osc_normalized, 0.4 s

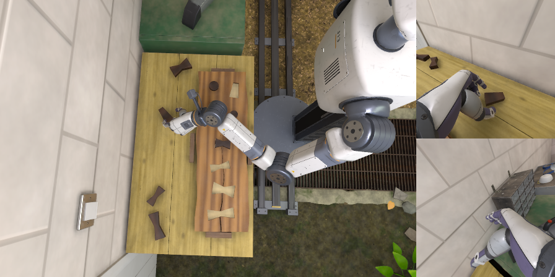R 538 -251 1280, 82 35 -45, 40 -92 1, 96, tips 15 -12 123, 21 106 124, 4 106 125, -13 107 122, -28 104 102. L 637 104 923, 44 -46 -77, -71 -70 1, 33, tips 15 -14 125, 15 -80 125, 7 -43 74, -10 -40 66, -21 -39 60. Base. Camera 492 375 1974, 0 -17 -98, -100 -3 1

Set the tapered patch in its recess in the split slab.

[0.000, 0.000, 0.000, 0.000, 0.000, 0.000, -1.00, 0.000, 0.000, 0.000, 0.000, 0.000, 0.000, 0.000, 0.000, 0.000, 0.000, 0.000, 0.000, 0.000, 0.000, 0.000, 0.149, -0.056, -0.133, 0.015, -0.003, -0.136, 0.31, 0.000, 0.000, 0.000, 0.000, 0.000, 0.000, 0.000, 0.000, 0.000, 0.000, 0.000, 0.000, 0.000, 0.000, 0.000, 0.000, 0.000, 0.000]
